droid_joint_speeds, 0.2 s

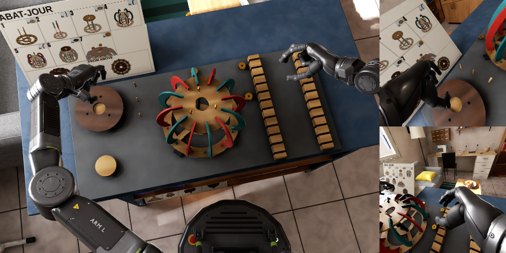R joints 86 46 -91 91 105 -27 32, 563 -77 237, -10 69 -71, 96 25 10, 36, tips 14 21 124, 24 72 126, 6 72 125, -10 40 66, -22 39 60. L joints 82 58 -102 45 140 -52 -46, 561 485 94, -8 -25 -96, -95 31 0, 38, tips 15 -11 114, 15 -83 115, 6 -43 75, -10 -40 66, -22 -39 59. Torso joints 324. Base. Camera 138 190 1165, 27 1 -96, 0 -100 -1

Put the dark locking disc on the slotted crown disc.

[0.00, 0.00, 0.00, 0.00, 0.00, 0.00, 0.00, 0.63, 0.000, 0.000, 0.000, 0.000, 0.000, 0.000, 0.000, 0.000, 0.000, 0.000, 0.000, 0.000, 0.000, 0.000, 0.000, -0.14, -0.06, 0.07, -0.10, 0.05, 0.03, -0.10, 0.60, 0.000, 0.000, 0.000, 0.000, 0.000, 0.000, 0.000, 0.000, 0.000, 0.000, 0.000, 0.000, 0.000, 0.000, 0.000, 0.000, 0.000, 0.000, 0.00]
